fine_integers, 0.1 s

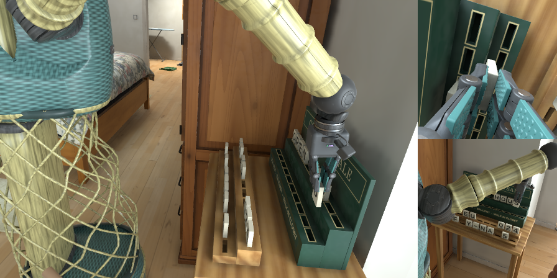R 781 -520 211, 12 7 -99, -98 19 -11, 12. Base. Camera 405 -1099 581, 13 91 -40, 99 -12 6
78136,-52014,21066,-19165,23149,-366,1154,0,0,0

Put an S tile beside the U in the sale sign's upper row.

80987,-52707,20484,-19143,23111,-549,790,-2,0,0
